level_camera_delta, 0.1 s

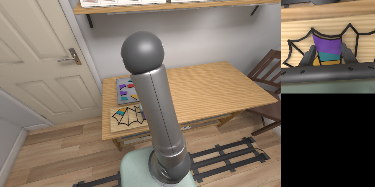R 49 681 372, 1 100 -4, -98 1 -21, 60. Base. Head -14 50. Camera 726, 0 77 64, 100 0 0

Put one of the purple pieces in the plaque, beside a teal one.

R500507499500500500490 B500500500
